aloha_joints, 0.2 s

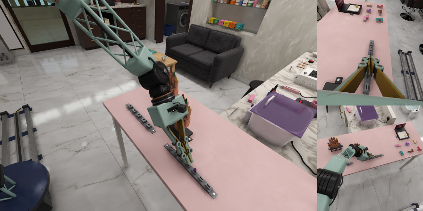R joints 33 71 67 -66 36 -69, 854 -742 876, 1 -64 -77, -100 0 -1, 1. Torso joints 265. Camera 571 -895 1395, 49 58 -65, 79 -62 3
[0.568, 1.245, 1.173, -1.146, 0.633, -1.208, 0.01, 0.265]

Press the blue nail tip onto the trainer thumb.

[0.562, 1.211, 1.198, -1.134, 0.640, -1.218, 0.00, 0.265]
